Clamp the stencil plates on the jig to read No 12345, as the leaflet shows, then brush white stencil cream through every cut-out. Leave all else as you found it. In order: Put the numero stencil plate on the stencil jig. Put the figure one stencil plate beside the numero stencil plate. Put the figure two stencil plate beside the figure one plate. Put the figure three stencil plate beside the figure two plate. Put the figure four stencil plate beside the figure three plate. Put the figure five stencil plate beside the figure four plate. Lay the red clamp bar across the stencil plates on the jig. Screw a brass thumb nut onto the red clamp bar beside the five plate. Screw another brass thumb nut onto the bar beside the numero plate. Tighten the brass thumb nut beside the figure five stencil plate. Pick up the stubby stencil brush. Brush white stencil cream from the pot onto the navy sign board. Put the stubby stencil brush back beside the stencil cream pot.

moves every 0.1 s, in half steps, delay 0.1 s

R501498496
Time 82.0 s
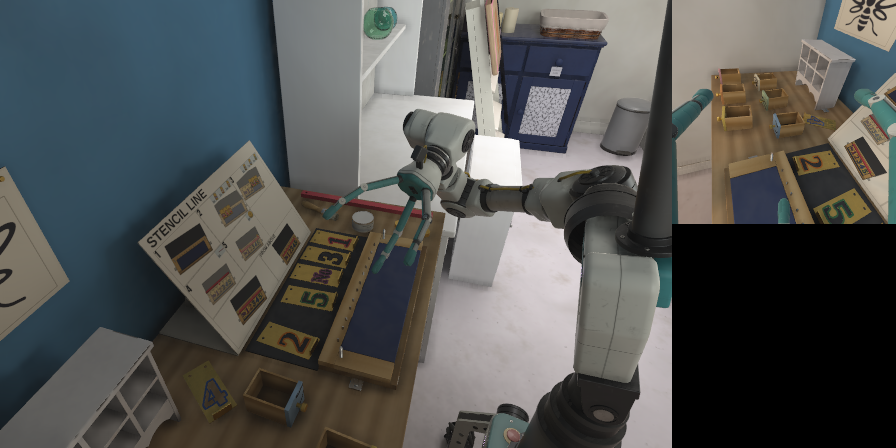C538 R514626392441542432441535573175t500404700i583548700m417548700e586664489

E509504
E533513
E567525
E601538
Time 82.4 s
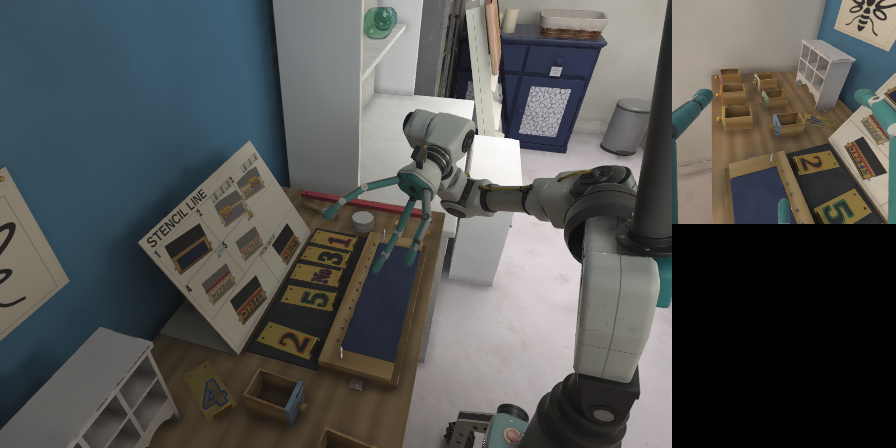C538 R514626392441542432441535573175t500404700i583548700m417548700e586664489

E625547
E633551
E626548
E602539
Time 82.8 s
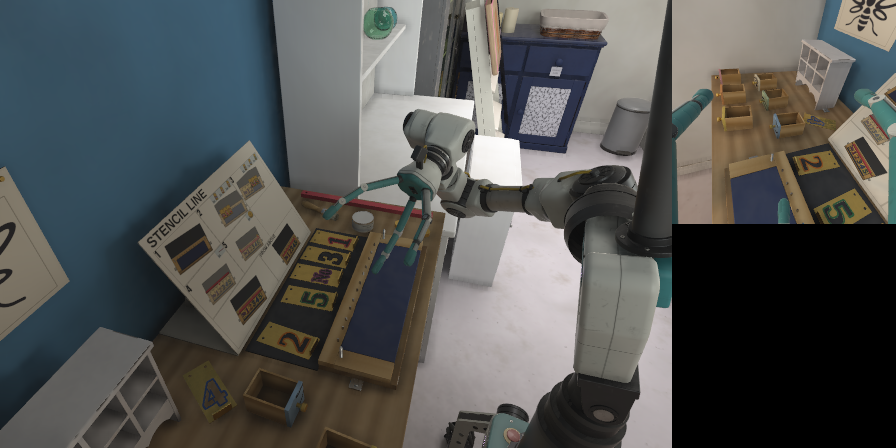C538 R514626392441542432441535573175t500404700i583548700m417548700e586664489

E567525
R501498497
hold
hold
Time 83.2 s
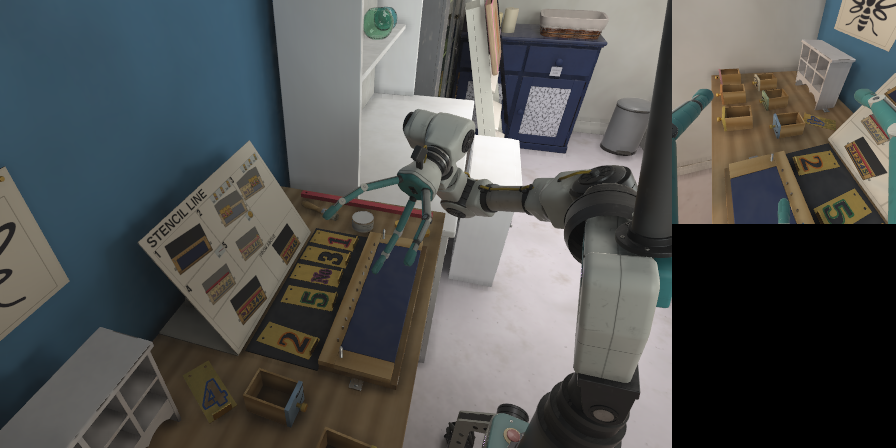C538 R514626392441542432441535573175t500404700i583548700m417548700e586664489

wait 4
R503492497
R503484497e514480507
R505470496501500502500e522462510
R505456496e532446508
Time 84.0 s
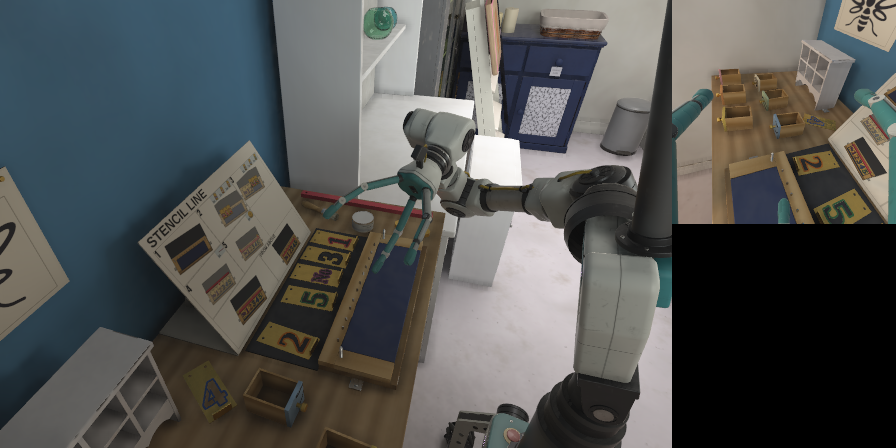C538 R514626392441542432441535573175t500404700i583548700m417548700e586663489

R504444494e533436505
R502436495e529428502
R500432496e527426501
R501434497e527428501
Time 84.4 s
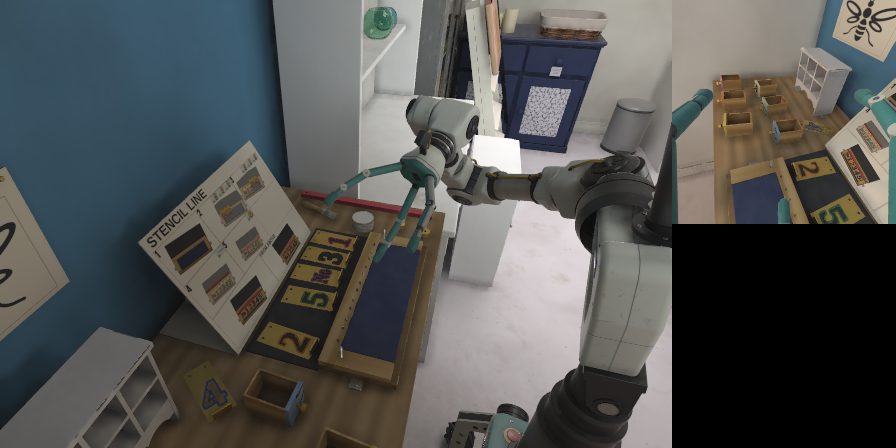C538 R514617392440542432441534573175t500404700i583548700m417548700e590653490

R501438497e526434499
R501444497e528440498
R501444497e525442497
R501448497e525444497
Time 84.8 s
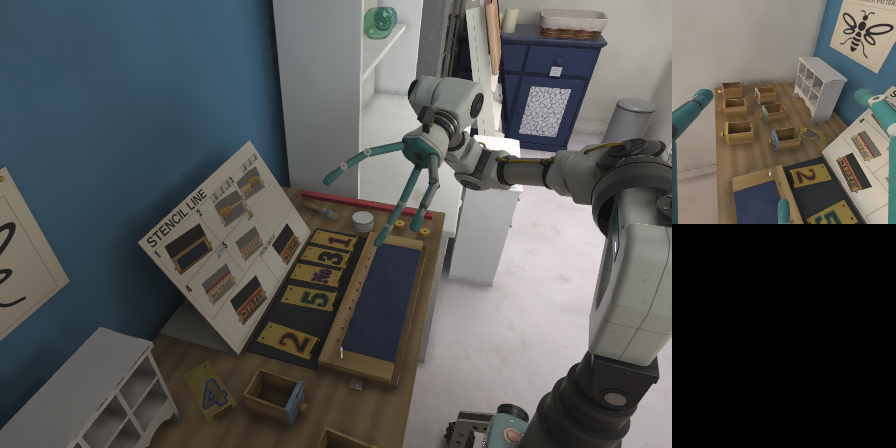C538 R515607392440542432441534573175t500404700i583548700m417548700e593641490

R501448497e523446496
R501450497e523446496
R499446498e521444497
R499446498e521442497
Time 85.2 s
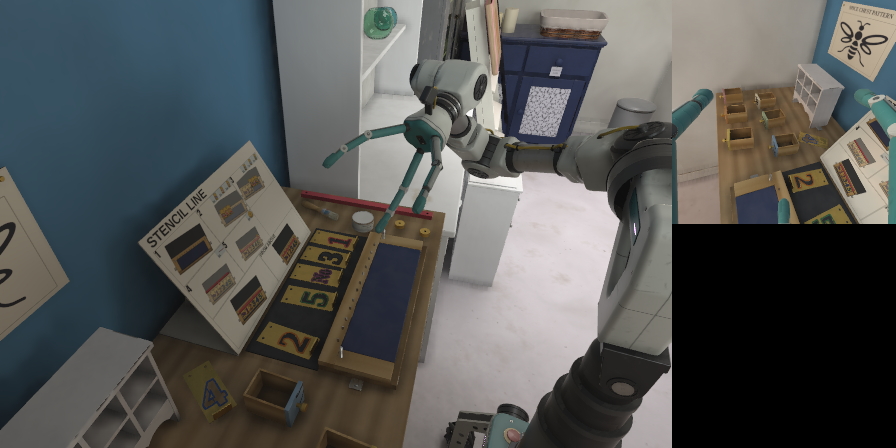C538 R515599392440542432441535573175t500404700i583548700m417548700e596632490

R498444496e519440498
R500446496e519442498
R500446496e519442498
R499446498e519444498
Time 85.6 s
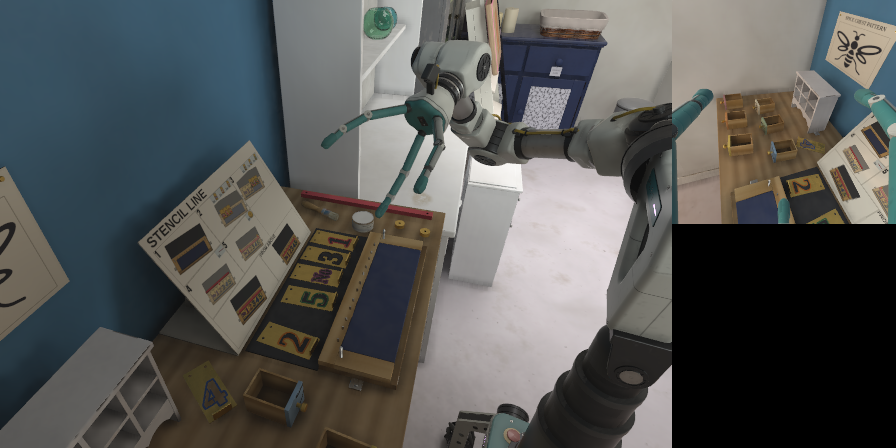C538 R514590392440542432441534573175t500404700i583548700m417548700e599622489

R499446498e517442499
R501448497e517444499
R501446497e515442500
R501446497e515444500
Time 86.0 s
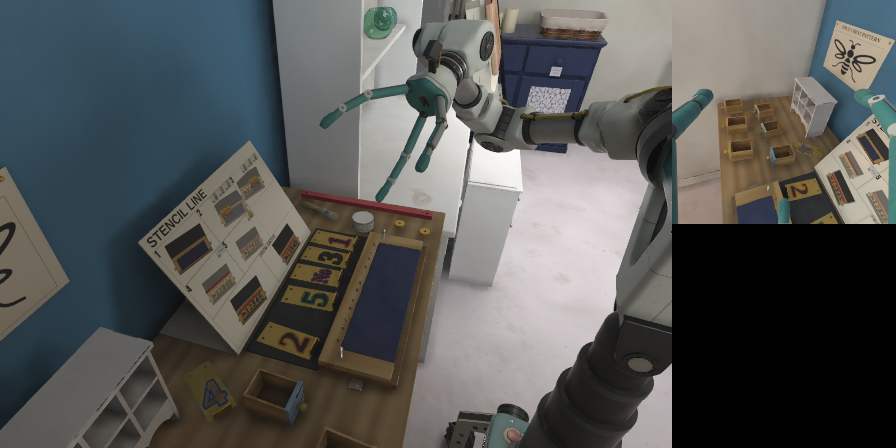C538 R514582392440542432441535573175t500404700i583548700m417548700e601612489

R499446498e513442501
R498448496e513444501
R498452496e516446502
R500460496500500500500e519452503
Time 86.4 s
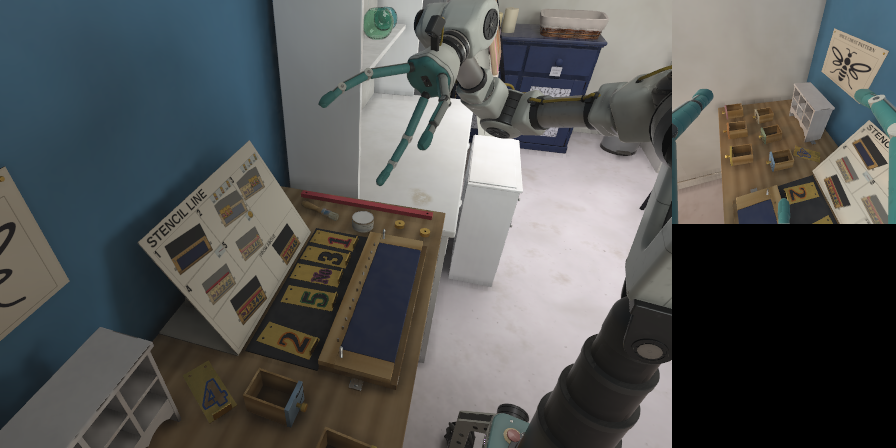C538 R514574392440542432441535573175t500404700i583548700m417548700e602603489

R501474497e517466503
hold
hold
hold
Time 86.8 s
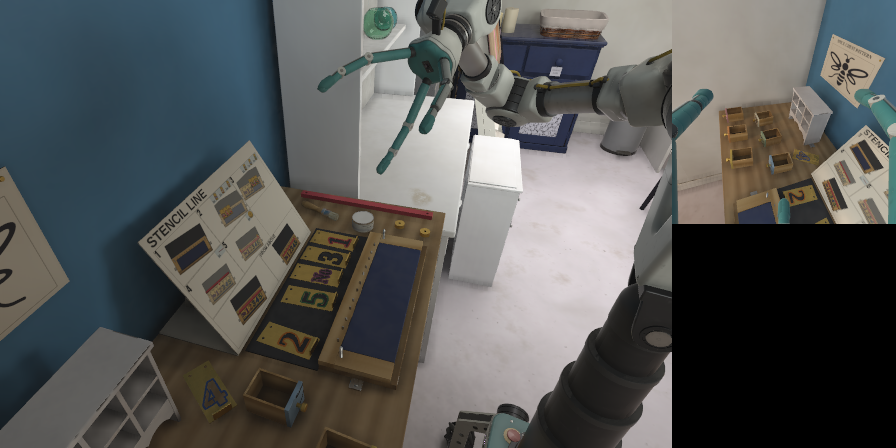C538 R514569392440542432441535573175t500404700i583548700m417548700e604596489

hold
hold
B501505501
B501515502
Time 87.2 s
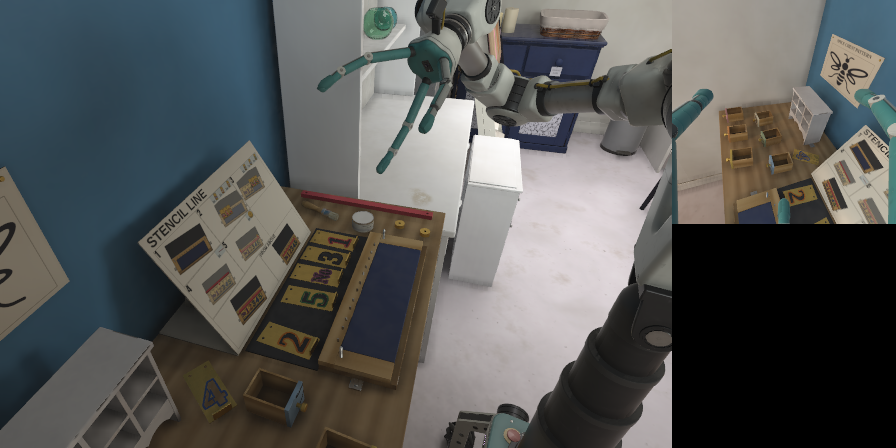C538 R514569392440542432441535573175t500404700i583548700m417548700e604596489

B502528504
B504541506
R494498481502500499500 B505551507
B505559508
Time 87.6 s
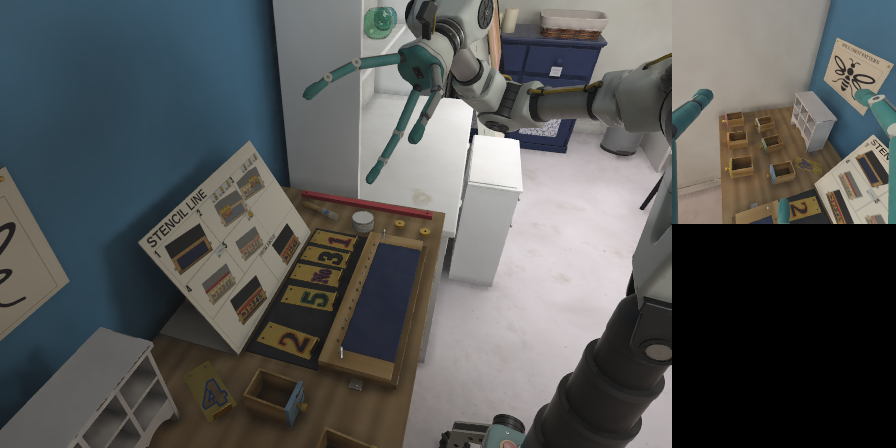C538 R507569381441542431440535572175t500404700i583548700m417548700e596596479

B506564510
B506566510
B506565510
B505562510
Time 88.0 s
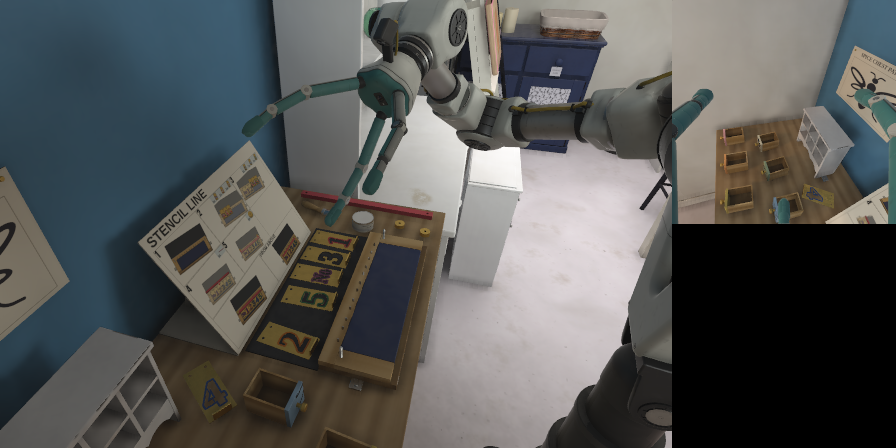C538 R491569353443543429438535571175t500404700i583548700m417548700e578595456

R506496504 B505557509
B505550508
B504541506
B503529504
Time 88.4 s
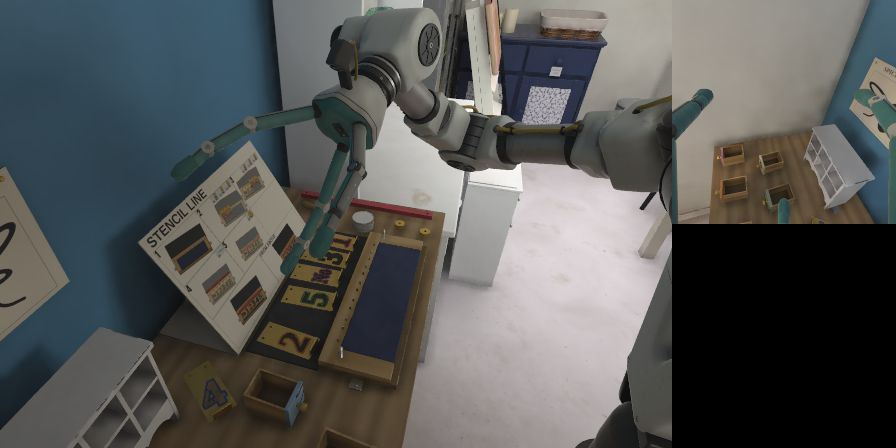C538 R479569330445542428436535569175t500404700i583548700m417548700e565596435

B501516502
hold
hold
hold
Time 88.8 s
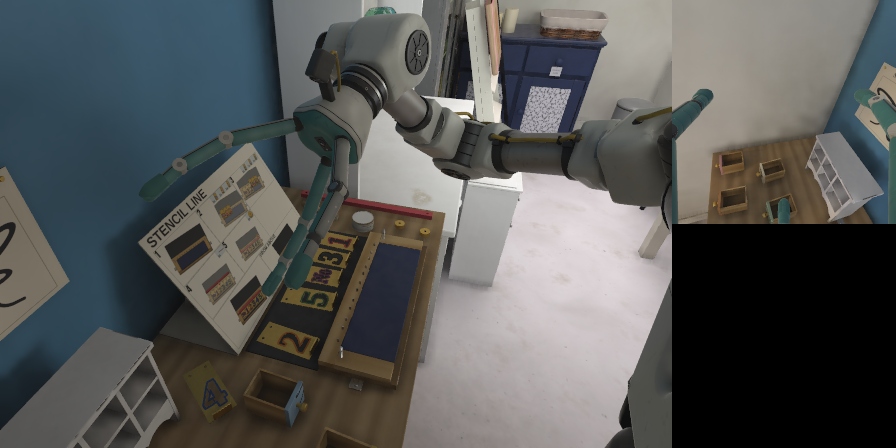C538 R477569324445543428436535569175t500404700i583548700m417548700e561596428

hold
hold
hold
hold
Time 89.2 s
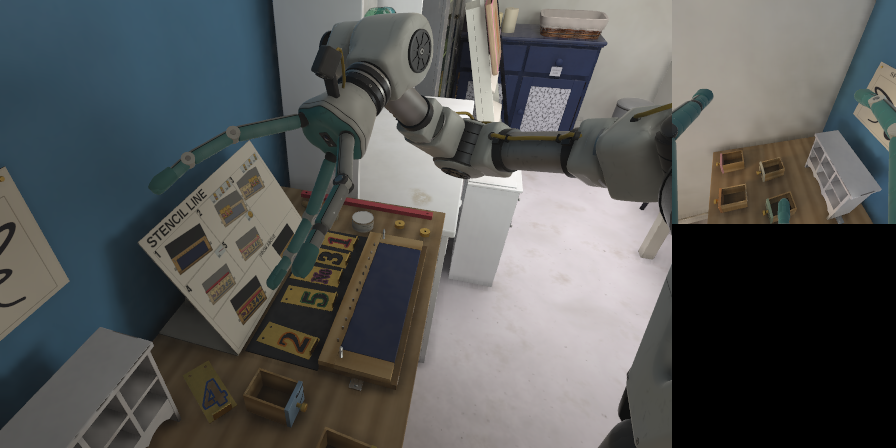C538 R477569326445542427436535568175t500404700i583548700m417548700e561596428

hold
hold
hold
R503512509499508496500t500505500i495497500m505497500
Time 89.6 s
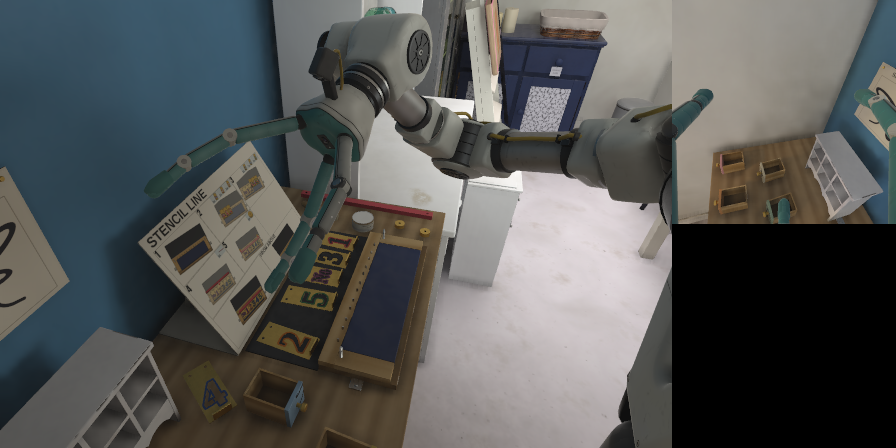C538 R477569325445542428436535568175t500404700i583548700m417548700e560596428

R503526525497516491500t500511500i491495500m509495500
R505548547494528483500t500512500i490494500m510494500
R505566564491538476500t500511500i491495500m509495500
R507584583489548470500t500511500i490495500m510495500
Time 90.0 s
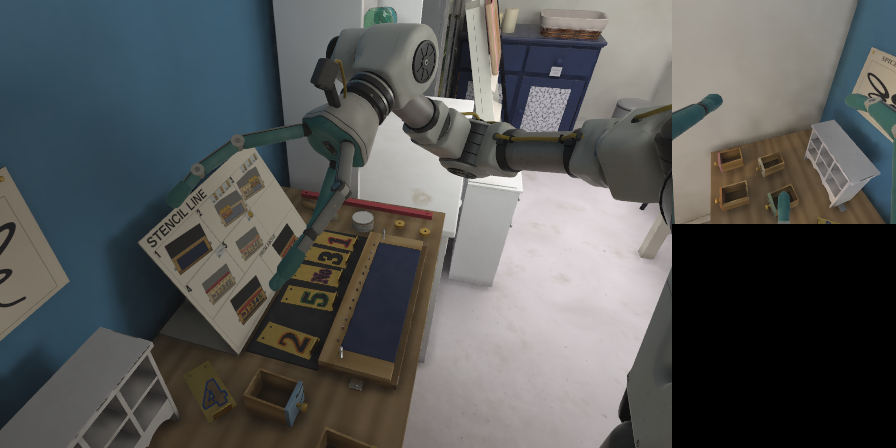C538 R477574330441544432445540573154t500416700i573542700m428542700e564597430

R507598593487556464500t500511500i491495500m509495500
R506604602488560462500t500511500i491494500m509494500
R505608605487562460500t500511500i491494500m509494500
R503608606487564460500t500511500i490494500m509494500
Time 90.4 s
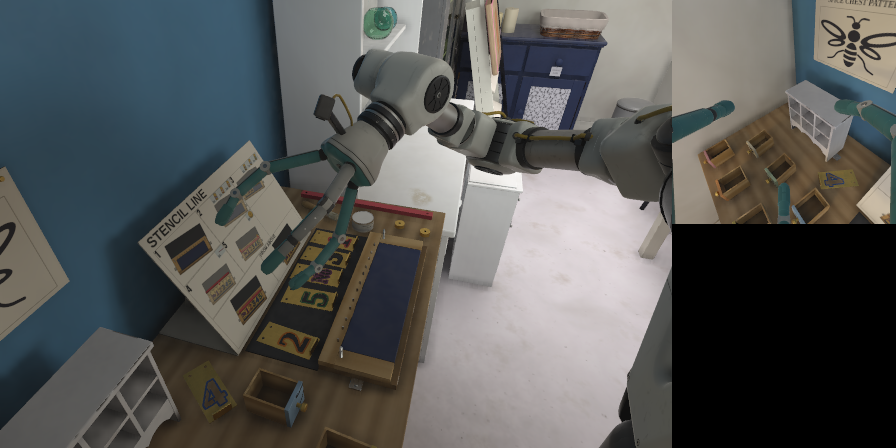C538 R477590347432552448478553582126t500431700i561535700m440535700e579599436

R503608606487564460500t500511500i490495500m510495500
R503606606487564460500t500511500i490495500m510495500
R501606606487564460500t500511500i490494500m510495500
R499608607487564460500t500512500i490494500m510494500
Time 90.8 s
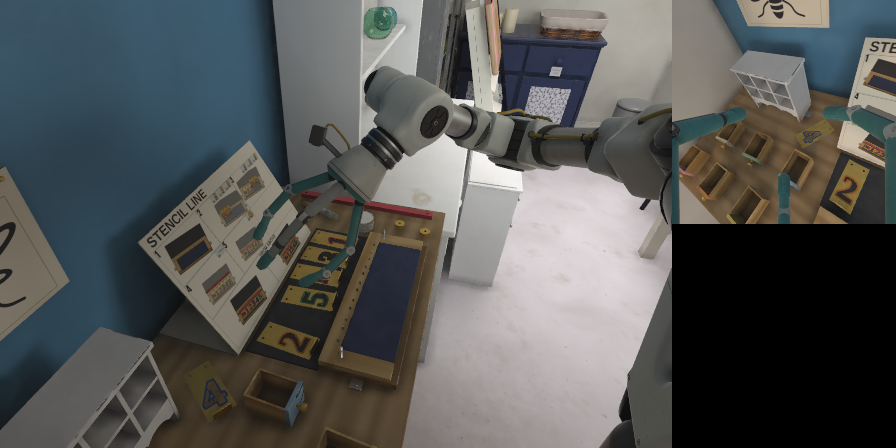C538 R477609366430564468519560578096t500446700i548528700m452528700e590599439

R499608607487564460500t500512500i490494500m510494500
R502606608487564460500t500512500i490494500m510494500
R505602607487564460500t500512500i489494500m510494500
R512594607487564460500t500512500i489494500m511494500
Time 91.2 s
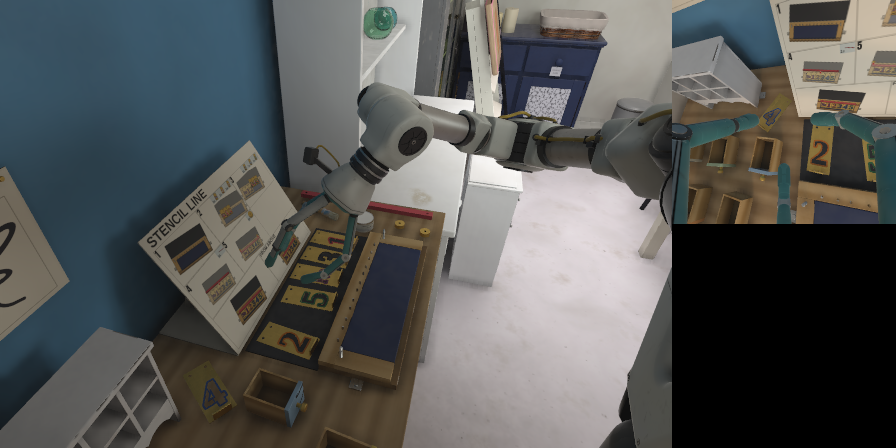C538 R477627385438577486557557559066t500462700i535520700m465520700e594600439

R520588606487564460500t500513500i489494500m511494500
R532578605487564460500t500513500i489494500m511494500
R543568604487564460500t500512500i489493500m511493500
R555558603487564460500t500506500i495497500m509494500
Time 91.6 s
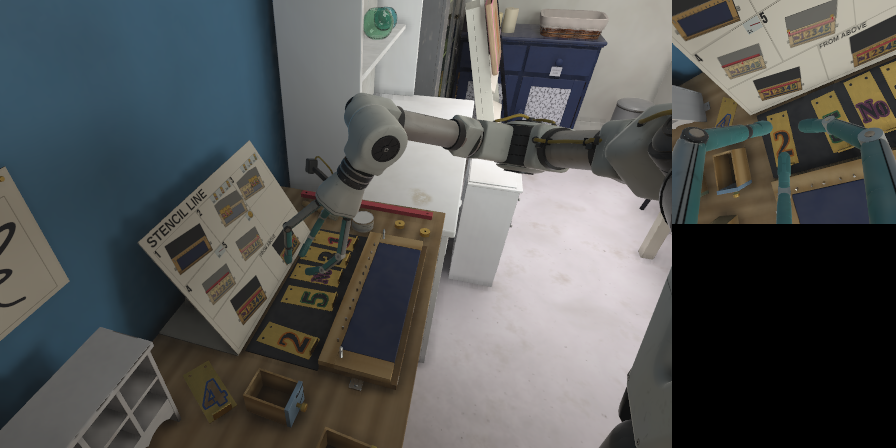C538 R482643403454589498585544529033t500480700i520512700m479512700e594601438

R563550602487562460500t500503500i495497500m505497500
R569546600488562462500t500504498i495497498m504498498
R570544596489560464500t500501500i497498500m501500500
R560548580491550469500t500499500
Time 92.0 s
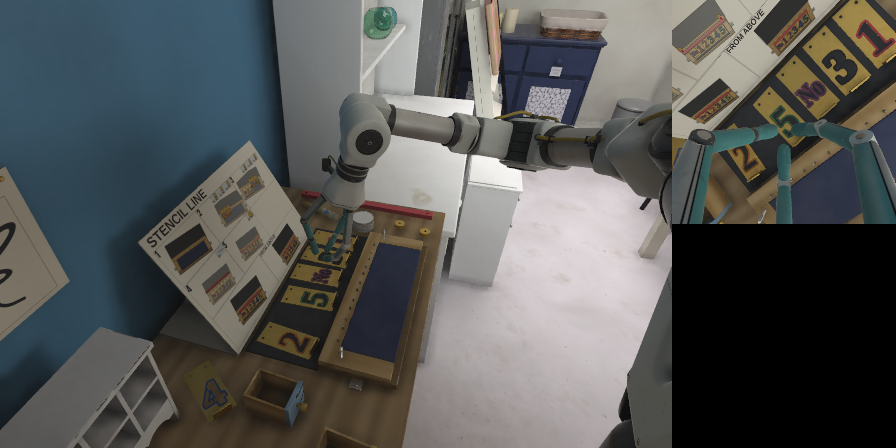C538 R493652421475597504597525494016t500486699i513507699m487507699e596600439

R545554558494536477500
R526552531495520487500
R514546514
R505528502
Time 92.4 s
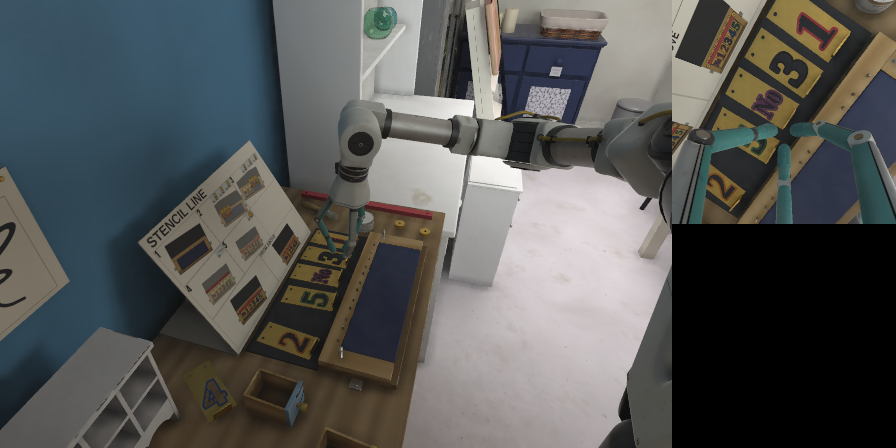C538 R501661430488599503596513474018t500484699i513507700m486508700e597600439

hold
R501502497502500499500
hold
R499498498
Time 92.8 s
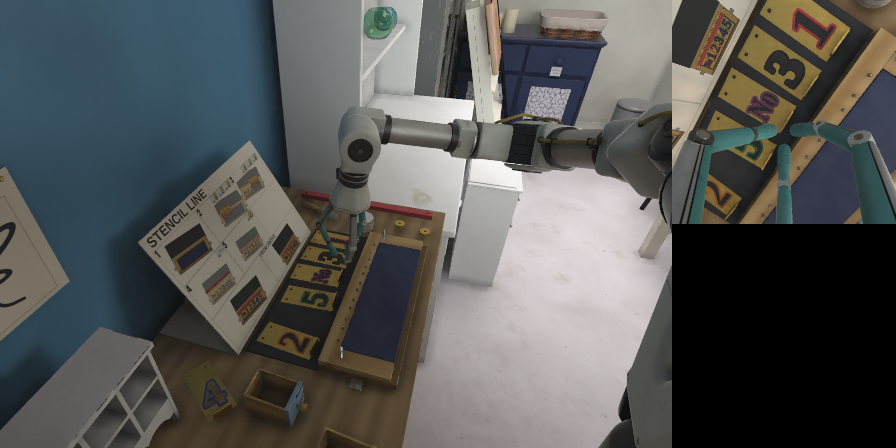C538 R501664431488599503596512474018t500484699i513507700m486508700e598601439

hold
R499506496
R500522496500502500500
R500544496
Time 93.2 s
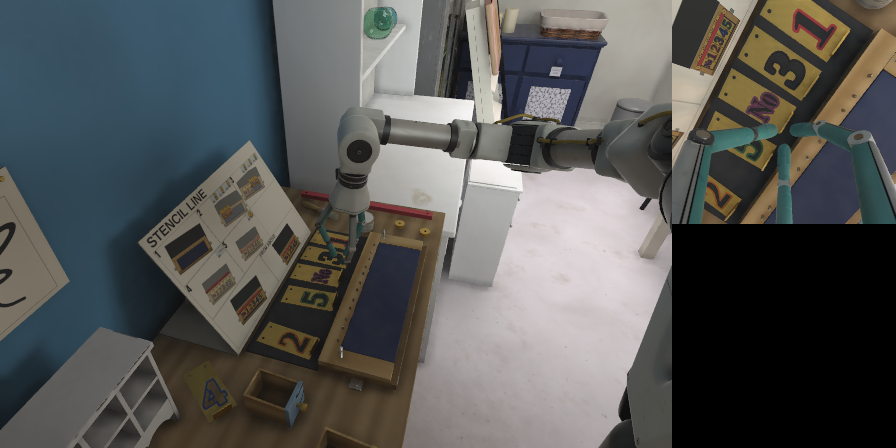C538 R501664431488599503596512474018t500484699i513507700m486508700e598601439

R501562497
R499566498
R501558497
R501546497
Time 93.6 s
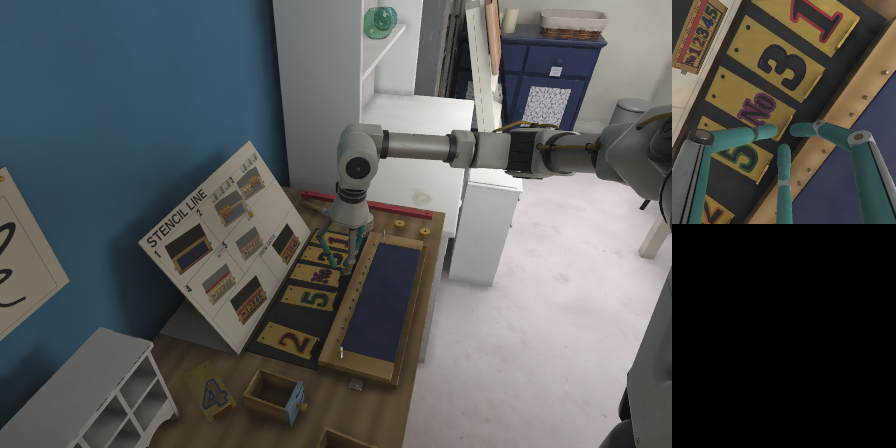C538 R501674431489599503595512473018t500484699i513507700m486508700e598604437

R501532497
R501522497
hold
hold
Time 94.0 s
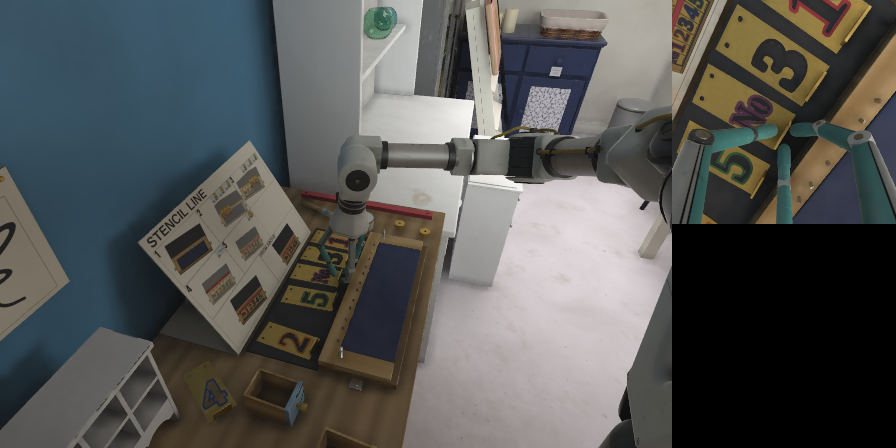C538 R501680431489599503596512473018t500484699i513507700m486508700e598606436

hold
Rt500505500i495497500m505497500
hold
Rt500505500i495497500m505497500
Rt500505500i495497499m505497499
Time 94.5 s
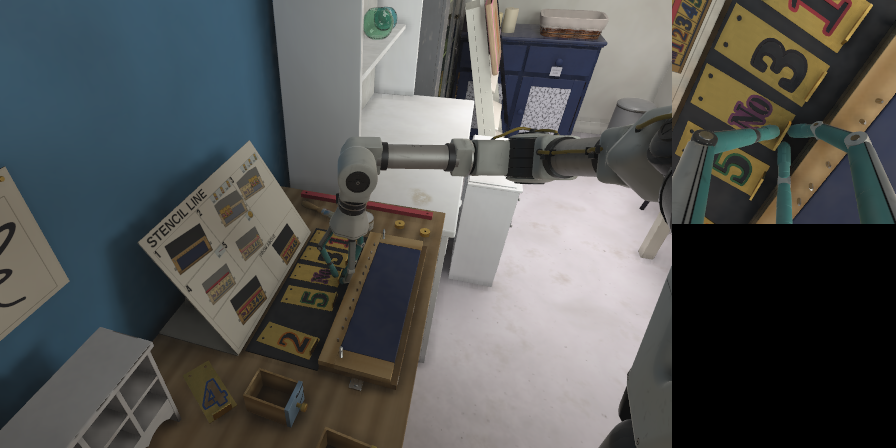C538 R501680431489599503595512473010t500489699i509505700m490506700e598606436

Rt500505500i495497499m505497499
Rt500499500i495497500m505497500
hold
Rt500506498i495497498m504497498
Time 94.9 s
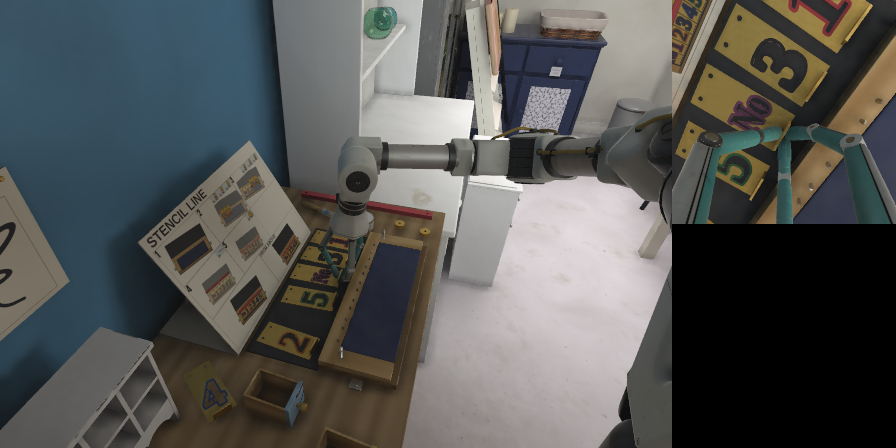C538 R501680431489599503595512473003t500491700i506504700m494504700e598606436

Rt500514496i488493494m512493494
Rt500519493i481489489m519489490
Rt500518493i480488489m520488490
Rt500518493
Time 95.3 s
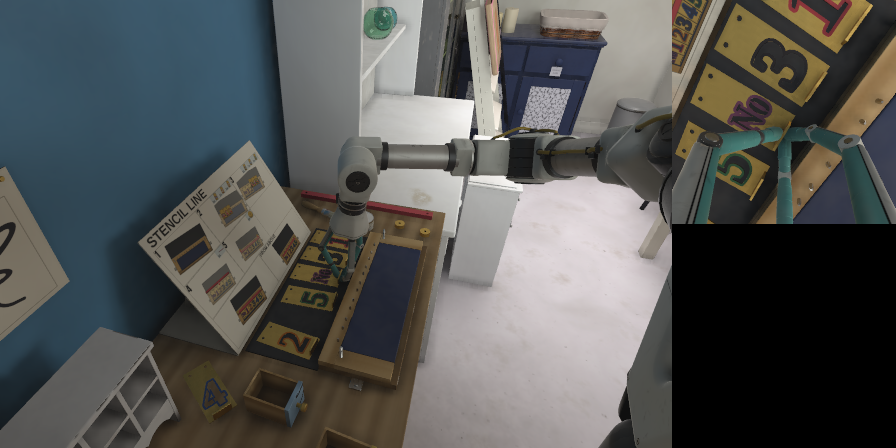C538 R501680431489599503595512473000t500492699i504504699m496504699e598606436

Ri480487490
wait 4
R500494494
hold
hold
hold
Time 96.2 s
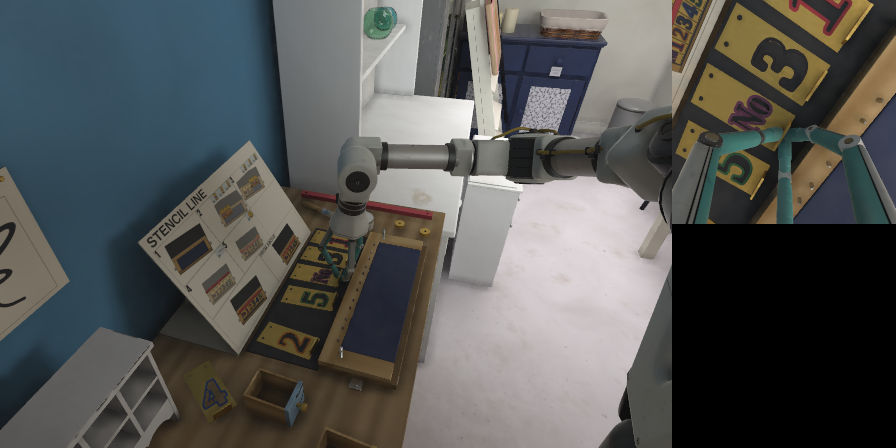C538 R501680430489599503595512473000t500493699i504504699m496504699e598606436

hold
R501478497
R503458497e503494503
R504432494
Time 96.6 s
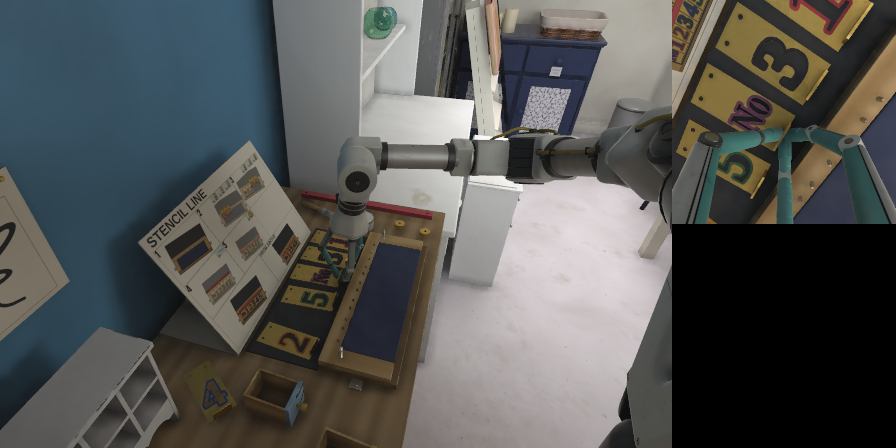C538 R501680430489599503596512473000t500493699i504504699m496504699e598606436

R509418484
R521422458
R533440428500502500500
R549464401
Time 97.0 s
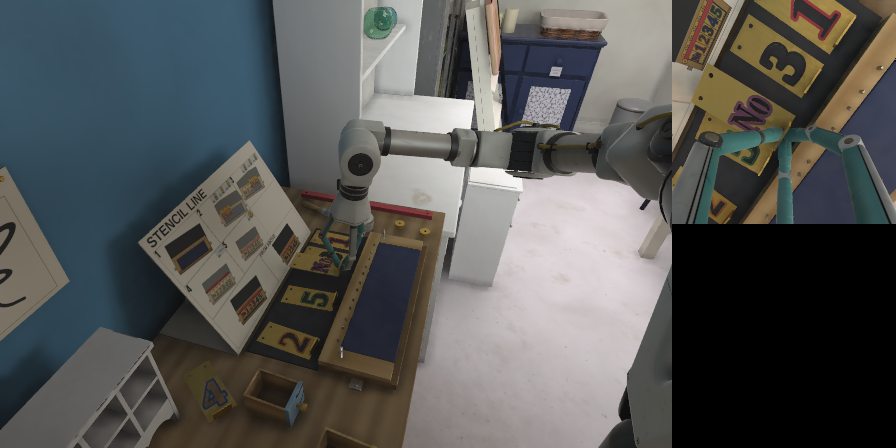C538 R502668428488599503595512473000t500493699i504504699m496504699e598603438

R555482384
R561494375500502500500
R562498373
R562498373
